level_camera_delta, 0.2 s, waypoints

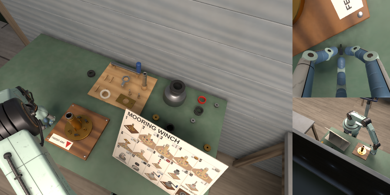R -485 838 335, 0 100 -1, -99 0 -16, 17, tips 0 -17 147, 14 9 147, -14 8 146. Base. Camera 867, 3 86 51, 100 -4 0

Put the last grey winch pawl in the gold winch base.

R500507500500500500501t500500500i501500500m500500500 B500500500
